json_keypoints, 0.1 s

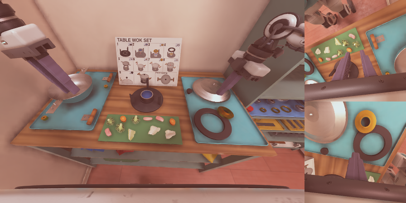R 488 -322 155, -1 17 -99, -100 -4 0, 0. L 395 272 263, -4 -20 -98, 31 93 -20, 30. Base. Head 0 50. Camera 147 0 494, 64 0 -77, 0 -100 0
{"right": {"points": [488.8, -342.0, 273.3, 498.1, -321.3, 155.0, 478.1, -322.1, 155.0]}, "left": {"points": [399.6, 295.9, 380.6, 402.7, 295.3, 258.1, 387.3, 248.6, 268.2]}, "base": [0.0, 0.0, 0.000], "head": [-0.001, 0.873]}

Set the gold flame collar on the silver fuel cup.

{"right": {"points": [486.5, -354.5, 266.9, 514.9, -333.6, 148.3, 455.4, -341.1, 147.9]}, "left": {"points": [399.5, 295.7, 380.7, 402.5, 295.1, 258.2, 387.2, 248.5, 268.3]}}
